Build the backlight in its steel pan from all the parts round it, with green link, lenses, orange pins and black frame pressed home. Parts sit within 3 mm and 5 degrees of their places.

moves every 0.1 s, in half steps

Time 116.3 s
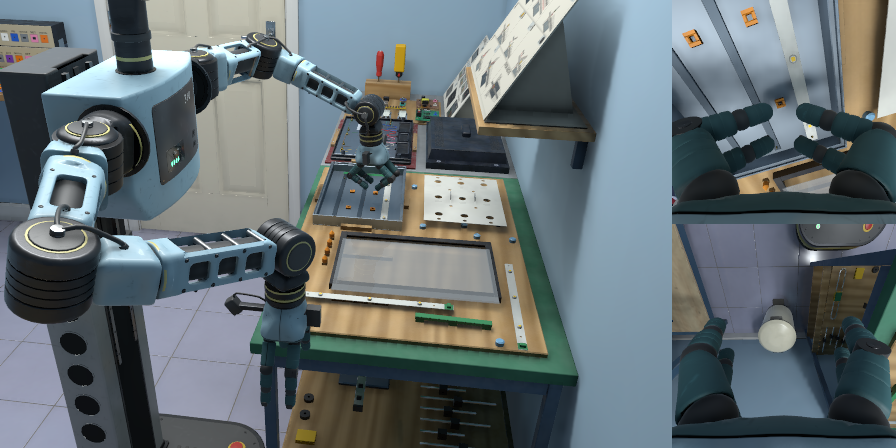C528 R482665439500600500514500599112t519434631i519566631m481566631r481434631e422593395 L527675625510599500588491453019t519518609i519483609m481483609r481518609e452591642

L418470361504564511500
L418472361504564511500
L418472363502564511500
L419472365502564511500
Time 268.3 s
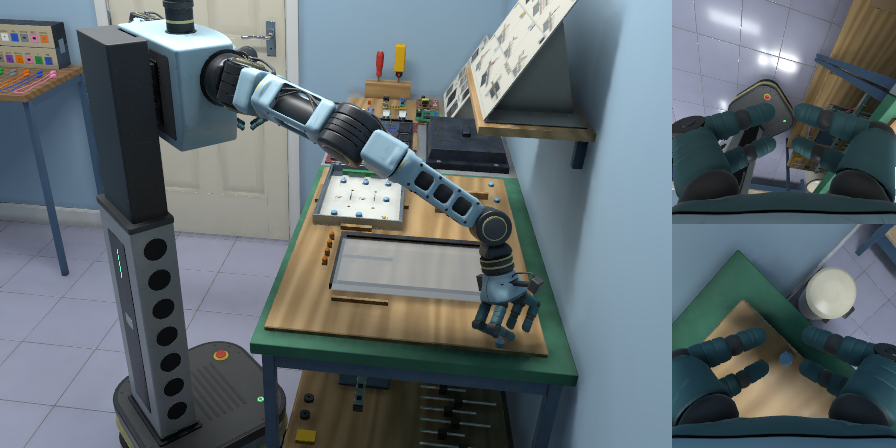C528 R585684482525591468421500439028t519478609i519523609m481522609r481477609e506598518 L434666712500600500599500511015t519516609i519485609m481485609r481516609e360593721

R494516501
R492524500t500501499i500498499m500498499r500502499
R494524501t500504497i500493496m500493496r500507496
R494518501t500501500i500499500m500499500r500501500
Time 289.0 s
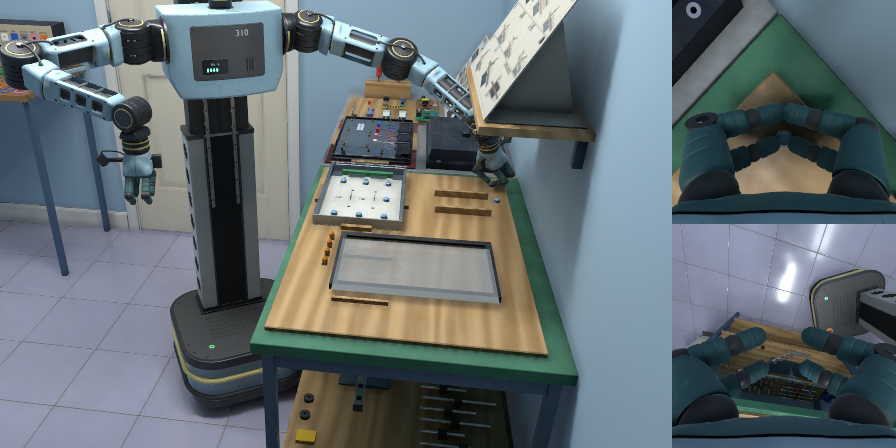C528 R387666584499600500487500599028t519478609i519522609m481523609r481477609e320592613 L623689673532591525561500420000t519506608i519494608m481489609r481512609e546605696

L498488502t500499500i500502500m500503499r500497499
L498480502i500501499
L492454500
L477432495500502500500
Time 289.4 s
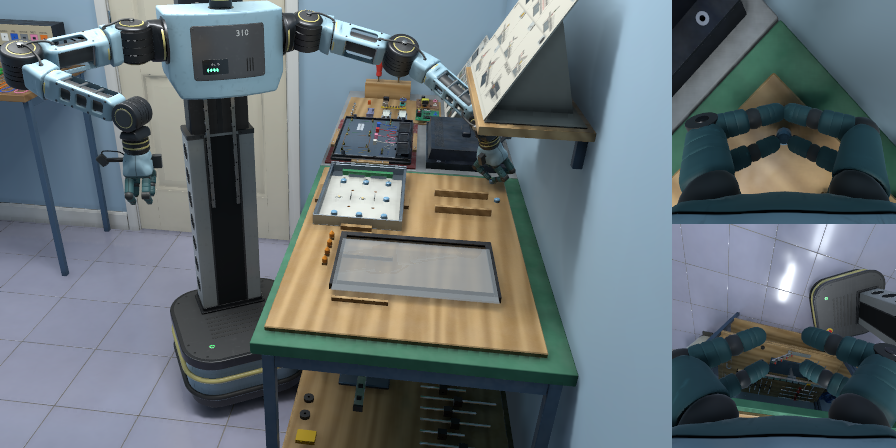C528 R387666584498600500487500599028t519478609i519522609m481523609r481477609e320592613 L622685673533591525561500420000t519506609i519493609m481489609r481511609e547602698

L435430488500508502500t500499499
L393444476500514502500
L358466466500518502500
L341484460500520502500
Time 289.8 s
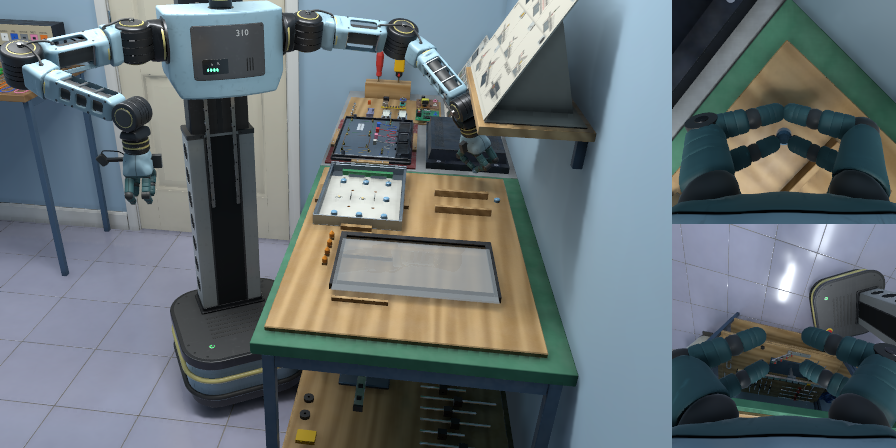C528 R387666584498600500487500599028t519478609i519522609m481523609r481477609e320592613 L605676668534591522554500416000t519506608i519493608m481489609r481511609e548594713

L335494459500522502500
L333498459499522504500
L335500461499522504500
L335500461499522504500
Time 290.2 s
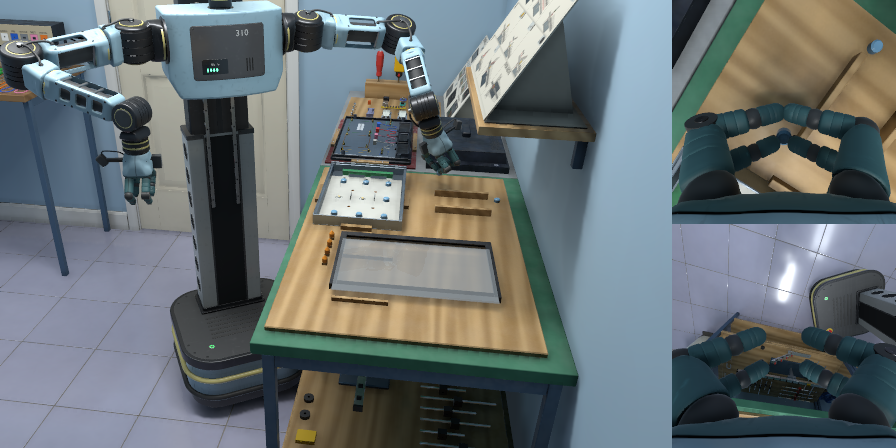C528 R387666584498600500487499599028t519478609i519522609m481523609r481477609e320592613 L578676661537592517543499410000t519506608i519493608m481489609r481511609e547592720

L333500461500522502500
L333500459500522502500
L333502459502522502500e510514447
L333502459502522502500i500501499e508518426
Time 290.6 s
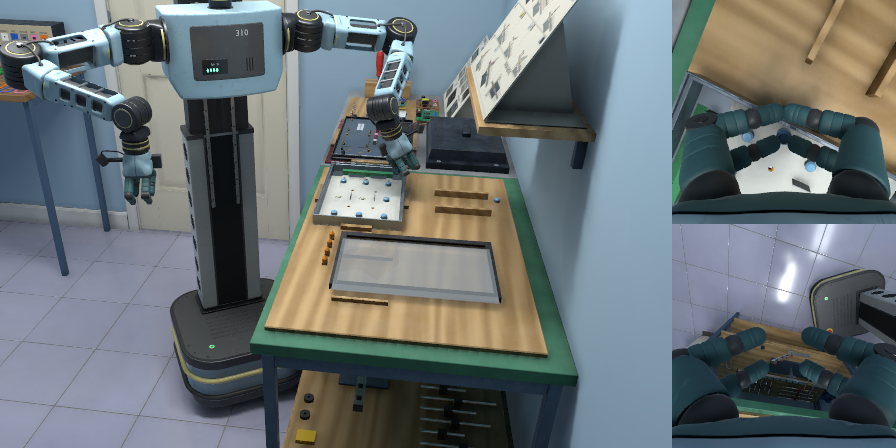C528 R387666584498600500487500599028t519478609i519522609m481523609r481477609e320592613 L550676653538592512531499405000t519506608i519493608m481489609r481511609e548594716

L333500461502522500500e506520407
L335500461500522500500
L338506462500522500500
L348516464500520500500
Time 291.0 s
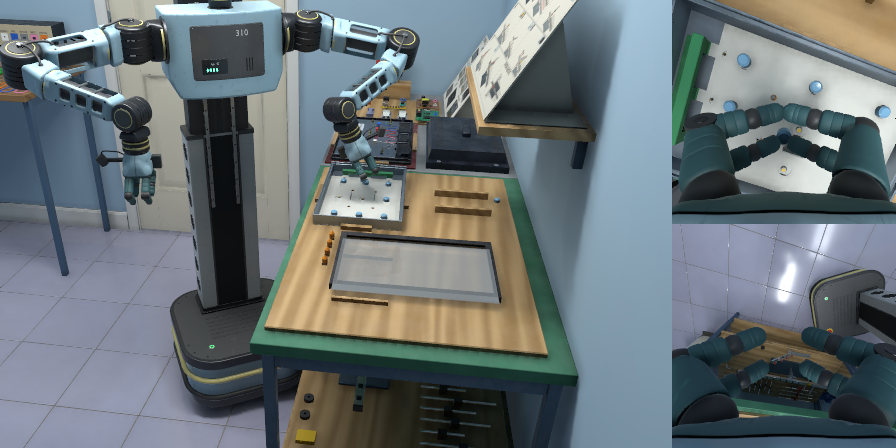C528 R387666584499600500487500599028t519478609i519522609m481523609r481477609e320592613 L523676646540591507518499402000t519506608i519493608m481489609r481511609e548598699

L383536472502516500500
L422550483
L461544493
hold
